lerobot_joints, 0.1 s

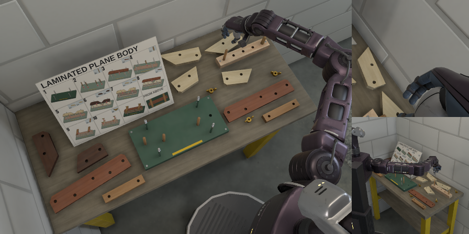R joints 103 89 -111 82 81 -46 17, 451 -555 175, 0 0 -100, 94 -34 0, 22, tips 12 22 105, 20 57 106, 5 56 105, -8 34 55, -18 32 50. Torso joints 722. Base. Camera 297 146 1177, 16 -31 -94, -87 -49 1
{"j1.pos": 102.8, "j2.pos": 89.2, "j3.pos": -110.8, "j4.pos": 82.1, "j5.pos": 80.8, "j6.pos": -46.3, "j7.pos": 17.1, "grip.pos": 27, "thumb_x.pos": 12.1, "thumb_y.pos": 22.4, "thumb_z.pos": 104.6, "index_x.pos": 20.2, "index_y.pos": 56.9, "index_z.pos": 105.5, "middle_x.pos": 5.0, "middle_y.pos": 56.4, "middle_z.pos": 105.2, "ring_x.pos": -8.5, "ring_y.pos": 34.0, "ring_z.pos": 55.3, "little_x.pos": -18.2, "little_y.pos": 32.2, "little_z.pos": 49.8, "t1.pos": 721.5, "forward.pos": 0.0, "left.pos": 0.0, "turn_left.pos": 0.0}

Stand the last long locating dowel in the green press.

{"j1.pos": 101.7, "j2.pos": 88.9, "j3.pos": -111.5, "j4.pos": 81.9, "j5.pos": 80.8, "j6.pos": -44.5, "j7.pos": 17.6, "grip.pos": 27, "thumb_x.pos": 12.2, "thumb_y.pos": 22.2, "thumb_z.pos": 104.6, "index_x.pos": 20.3, "index_y.pos": 57.3, "index_z.pos": 105.2, "middle_x.pos": 5.0, "middle_y.pos": 56.5, "middle_z.pos": 105.2, "ring_x.pos": -8.5, "ring_y.pos": 33.9, "ring_z.pos": 55.3, "little_x.pos": -18.0, "little_y.pos": 32.3, "little_z.pos": 49.9, "t1.pos": 721.3, "forward.pos": 0.0, "left.pos": 0.0, "turn_left.pos": 0.0}
